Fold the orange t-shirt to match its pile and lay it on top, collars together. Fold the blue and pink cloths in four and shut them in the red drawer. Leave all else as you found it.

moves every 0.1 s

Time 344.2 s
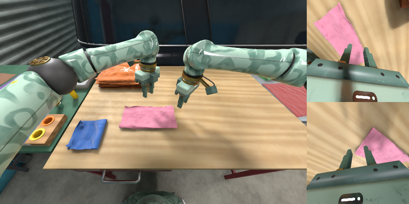C549 R532592327496600497430495429035e598533295 L495592342497599487568512572035e437540307 E500549

R497500487501514500500 L515501496501515499500
R498501487501515500500 L515501496501515499500
R497501487501515501500 L515500496500515499500
R497500488502514501500 L515500497500514499500
R497500488502514501500 L515501497501514499500
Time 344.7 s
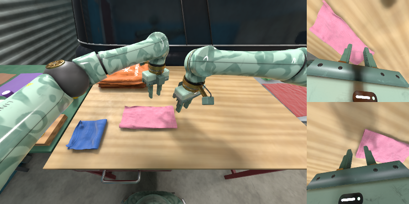C549 R531592320495600501414496450035e601531293 L503592340495599488585510551035e444542307 E500549

R497501488502514500500 L515501496501515498500
R497502488501514500500 L516501496500515498500
R495502489501515501500 L518503496500515499500
R495504489501515502500 L520505496500516500500
R494506490501516503500 L521506495500516500500
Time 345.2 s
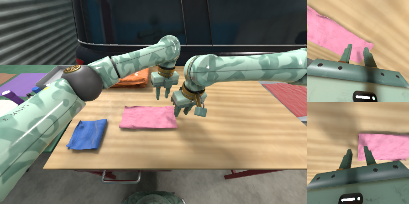C549 R529594315494600505403496475035e601529293 L512594338494599489596509525035e453544305 E500549

R494506491502516503500 L522506494500516500500
R493509491502516503500 L522509495500515500500
R494513491501515503500 L521513496500515500500
R494521494500511502500 L519521497500511500500
R495525496500506501500 L516525498501507500500
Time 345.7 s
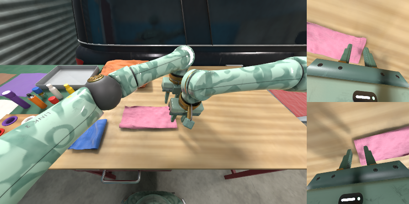C549 R525602311491599508400491499035e600531294 L523602336491599491600509501035e467548301 E500549

R496518497500503500500 L509518498
L503506499
L500500499500500499500
hold
L500499500
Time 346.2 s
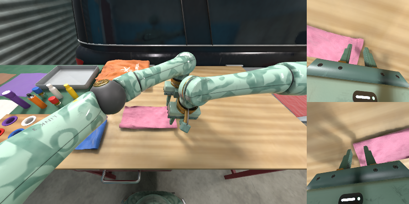C549 R525605311492599509400492501035e599534295 L525605336491599491600508499035e469551300 E500549

R501501500500500500503 L500500500500500500503
R502509501 L502509501
R502516501 L503518501
R502518501 L503519501
R500514500 L501514500
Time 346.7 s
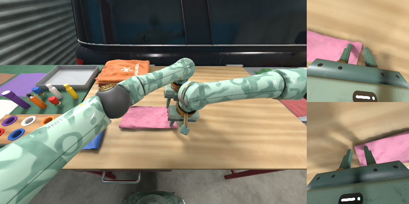C549 R526611311492599508400492501035e599537295 L525612337491599491600509499038e472554298 E500549

R500509500 L500509499
R500505499 L500506499
R500502500 L500503500
hold
hold
R499502500500500500494 L499502500500500501495
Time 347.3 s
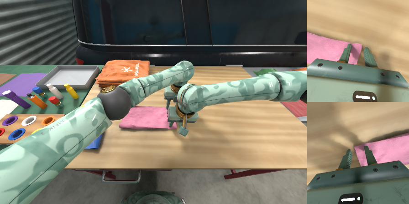C549 R526613312492599509400492501038e599539295 L526613337492599491600508499037e473555298 E500549

R498502500500500501490 L498502500500500501491
R497502500500500501500 L497502500
R496502500500500501496 L496502500500499500495
R495502500 L495502500
R495502500500500501495 L495502500500500501495
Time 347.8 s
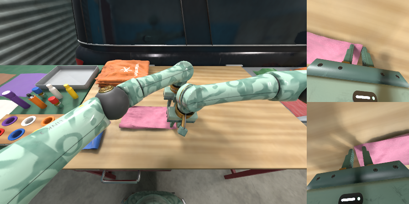C549 R525613311492599509400492501025e598539296 L525614337492599492600508500024e471555298 E500549

R494502500 L494502500
R495502500500500501494 L495502500500500501496
R495502500 L495502500
R496501500500500501496 L496501500499500500495
R496501500 L496501500
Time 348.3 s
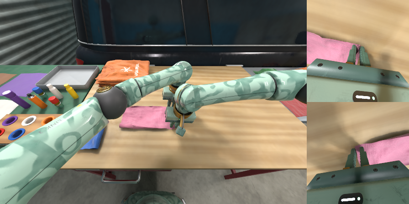C549 R523613311492599508400492501013e597539296 L523613337492599492600508499012e469556299 E500549

R497501500500500501494 L496502500500500500494
R496501500501500500494 L495502500500500500494
R495503500 L494504500
hold
L497503500
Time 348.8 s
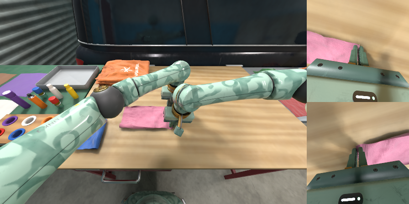C549 R522613311492599509400492501006e596539297 L522613337492599492600508499005e467556300 E500549

L498503500500499501490
R499502500 L498502500
R498496500 L497497500
R497488500 L496490500
R493479500 L493481500
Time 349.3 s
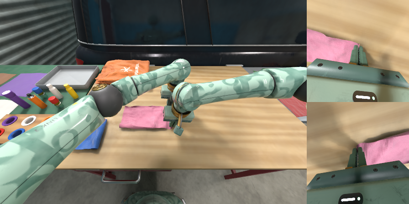C549 R521611311492599509400492501003e595537297 L521611336491599492600509499002e466555300 E500549

R491475500500500500495 L491476500
R493483499 L493482499
hold
hold
L500500500
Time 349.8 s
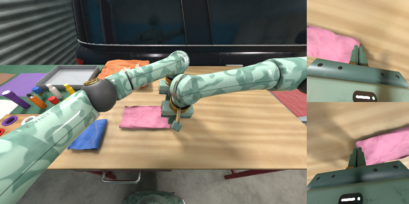C549 R518604311492599509400492501002e593533298 L519604336491599491600509500002e462552302 E500549

hold
hold
hold
R495494500 L495494499500500499500e491495504
R490489500500500499500 L490489499
R487486500500500498500 L487486500500500498500
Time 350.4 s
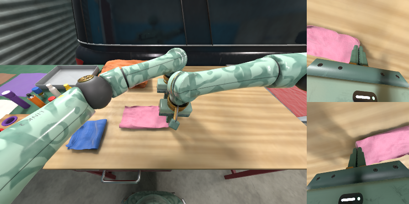C549 R516601311493599509400493501002e591531298 L516601337492599492600508500002e459550303 E500549

R487487499 L487487500
R488487499500500499500 L488487499499500498500
R488487499500500498500 L488487499
R487487500500500498500 L487487499500500498500
R486487500500500498500 L486487499500500498500
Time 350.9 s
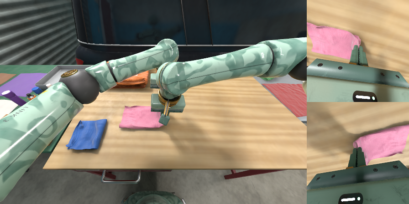C549 R509595311496600509400496501002e583525301 L509595337496600491600504499002e450548306 E500549

R486487500500500498500 L486487499500500498500
R486487499500500497500 L487487500500500498500
R486487499 L487487500500500497500
R486488500500500498500 L486487499500500497500
R487490500500500498500 L486490499500500497500
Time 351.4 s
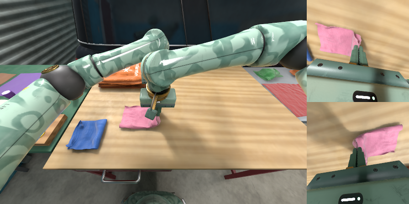C549 R502588311500600508400500501002e574519302 L502588337501600492600499500002e440545307 E500549

R487493500500500497500 L486493499500500497500
R487494499 L487494499499500497500
R486495499500499498500 L487494500499500497500
R487494500500500497500 L487494500500500497500
R487495500501500497500e482497500 L486496499500500497500
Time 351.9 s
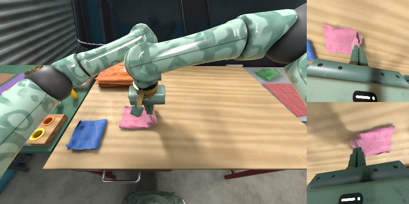C549 R495585312505600508400505501002e564515302 L495585337506599491600494499002e431545306 E500549

R486499499501500498500e482502501 L486500499500500496500
R486504499500500498500 L486504499500500496500
R486506500500500498500 L486506500500500496500
R486506500500500498500 L486505500500500495500
R486506499500500497500 L486506499500500495500
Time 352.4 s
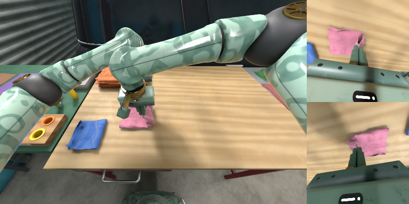C549 R488588312509599508400509501002e555517302 L488588337514599491599486499002e421549304 E500549

R486506499 L485506499500500495500
R486507499501500498500 L486508499500500495500
R487509500501500498500 L487509499500500495500
R487510500500500497500 L488510499500500496500
R488511500 L487510500500500495500
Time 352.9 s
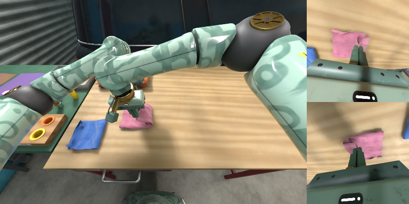C549 R480592312514599508401514501002e544520302 L481593337522597491597478500002e412556300 E500549

R488510499500499498500 L487511500500500495500
R488510499501499498500 L488510499500500495500
R488510499501500497500 L489510499500500496500
R490510500 L489510500500500497500
R490509500500500498500 L490510499500500497500
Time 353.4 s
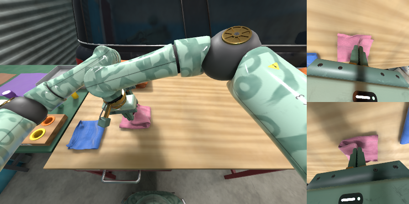C549 R475598312517598509402517501002e535524300 L475598337530595491595470499002e406562296 E500549

R490509500500500498500 L491509499500500497500
R490510499500500497500 L490509499500500497500
R491509499 L491509500500500497500
R495505499 L494506500
R498501499
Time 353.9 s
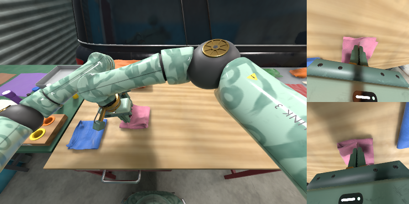C549 R470602312520598508402520501002e529528298 L471603337534594490594466499002e402567292 E500549

hold
hold
R497504499500500499500 L497503500501500498500
R494508499500500498500 L494507500
R492510498 L492510500500500497500
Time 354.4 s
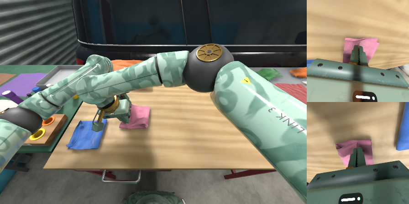C549 R469604311522597508402522501002e526529298 L469605337536593491593464499002e401568291 E500549

R492510498500500499500e492516498 L492510500
R491512499e492526499 L491512499
R489513499e494539498 L489513499500500499500
R491509499e497537498 L491508500
R496504499501500500500e499525499 L495503500
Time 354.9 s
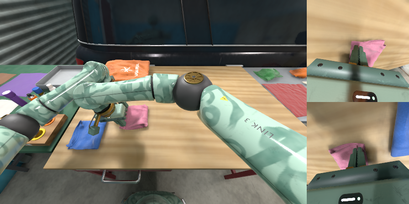C549 R464610311522597508403522501002e523544297 L464610337538592491592462499002e398571287 E500549

R499501500e500511499
hold
L500500499
hold
hold
hold
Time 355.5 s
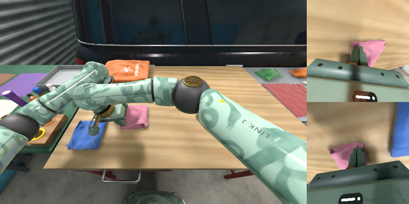C549 R464610311522597508403522501002e523546296 L464610337538592491593462499002e398572287 E500549

R499498500500500501512 L499498499500500500512
R498497500500500502516 L498497499500500500516
R498497500500500502500 L498497499
R497497499500500502500 L497497500
R494497499500500503500 L494497500
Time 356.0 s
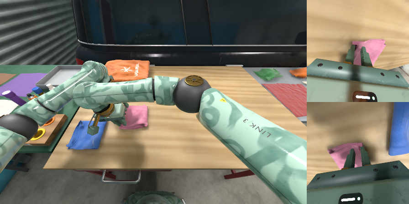C549 R463609311520598508402520501018e523546297 L463609337538592491593462499018e397571287 E500549

R492497499500500505500 L491497500
R490496499500500506500 L490495499
R490494500500500507503 L490493499500500501500
R491491500500500507500 L491491499500500502500
R492489500500500507505 L492488500500500504506
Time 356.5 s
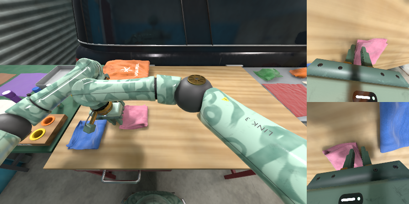C549 R458606311509599508400509501021e525546297 L458607337536593491593463499018e394569286 E500549

R495484499500500507500 L495484500500500509500
R499480499500500507506 L499480499500500513506
R504472499 L505472499500500514500
R507468500500500502500 L508468499500500513500
R505477499 L506477500500500509500
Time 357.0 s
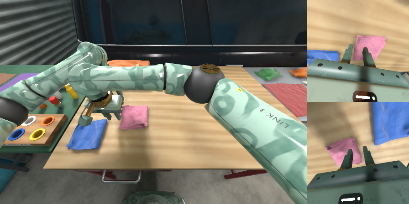C549 R458594311500600509400500501030e530540300 L458595337517598491599483499030e398557293 E500549

L502491500
hold
R500500500
R502499500500500500503 L499499498500499500500
R509499503 L492495495501493501500
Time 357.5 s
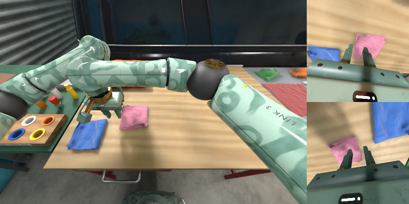C549 R459592311500600508400500501033e531538301 L459593337514599491599486500030e399554294 E500549

R517499505499500502503 L483492491502487503500
R521498507 L478490490502484504500
R522498507498500502504 L478489489502484504500
R521498507498500502500 L479490489502484503500
R520500507498500502500e524508505 L480491489502484503500
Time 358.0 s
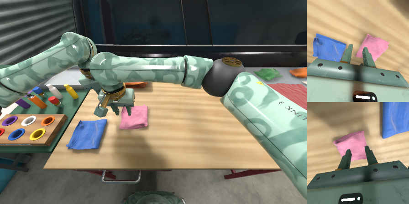C549 R469592315496600506400496501040e543539304 L448588333509600498596491526030e388549288 E500549

R518501507498500502500 L483493489502484503500
R517502507498500502500 L485495488502484502500
R516503507 L487496488503483501500
R515504508499500501503 L488497487503483501500
R514505508498500501500 L488497487503483501500
